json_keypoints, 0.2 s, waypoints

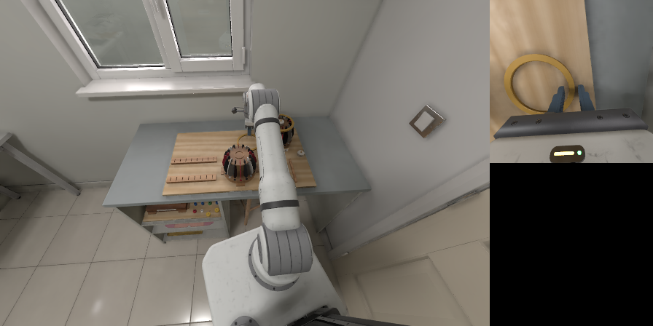R 746 -183 42, 1 0 -100, 92 -39 1, 26. Base. Head -20 52. Camera -5 124 760, 58 -22 -78, -35 -94 0
{"arm": {"points": [744.2, -183.1, 161.8, 724.5, -174.4, 41.6, 766.9, -192.2, 42.1]}, "base": [0.0, 0.0, 0.000], "head": [-0.355, 0.902]}

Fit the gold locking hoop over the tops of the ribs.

{"arm": {"points": [744.2, -184.1, 155.5, 727.6, -176.6, 35.3, 763.5, -191.8, 35.7]}}
